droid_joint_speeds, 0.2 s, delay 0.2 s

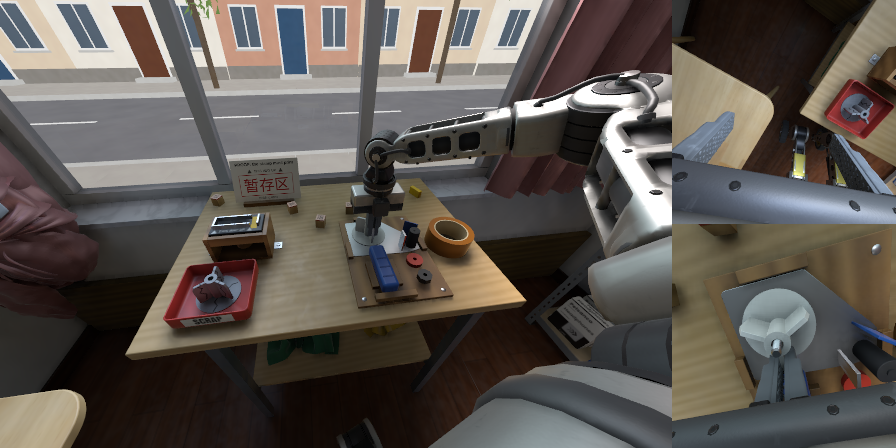R joints 109 53 -123 96 -81 71 56, 464 -298 50, 1 0 -100, -30 -95 0, 4. L joints 131 46 -119 80 117 -97 29, 480 302 272, 0 0 -100, 0 -100 0, 110. Torso joints 343. Base. Head -25 40. Camera 117 -36 426, 70 -32 -64, -42 -91 0

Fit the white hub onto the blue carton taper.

[-0.01, 0.00, 0.01, 0.00, 0.00, 0.00, -0.05, 0.80, 0.00, 0.00, 0.00, 0.00, 0.00, 0.00, 0.00, 0.00, 0.000, 0.000, 0.000, 0.00, 0.00, 0.00]
